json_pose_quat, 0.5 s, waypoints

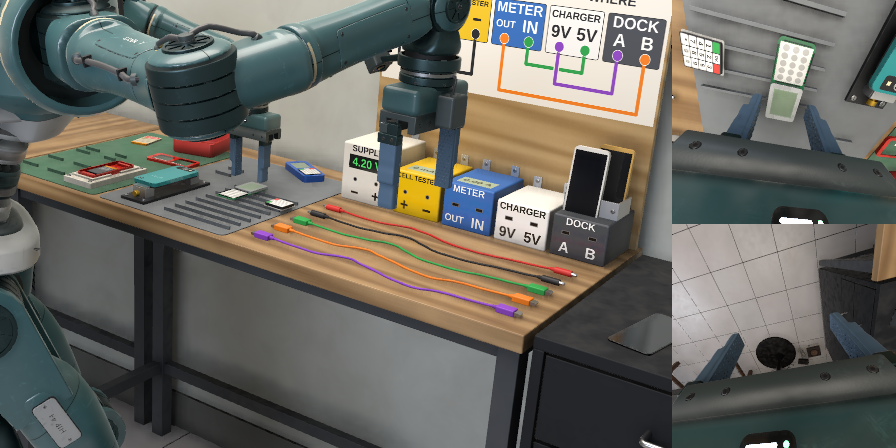R 374 -481 263, -1 0 -100, 89 46 -1, 110. L 493 324 43, 0 -1 -100, -47 88 -1, 55. Base. Camera -220 -1442 594, 43 84 -32, 90 -44 6
{"right": {"position": [0.374, -0.481, 0.263], "rotation": [0.004, -0.518, -0.855, 0.002], "gripper": 0.110}, "left": {"position": [0.493, 0.324, 0.043], "rotation": [0.001, 0.244, -0.970, 0.004], "gripper": 0.055}, "base": [0.000, 0.000, 0.000]}

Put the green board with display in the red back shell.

{"right": {"position": [0.375, -0.481, 0.262], "rotation": [0.007, -0.516, -0.856, 0.000]}, "left": {"position": [0.484, 0.320, 0.021], "rotation": [0.000, 0.249, -0.969, 0.002], "gripper": 0.053}, "base": [-0.001, 0.000, 0.000]}
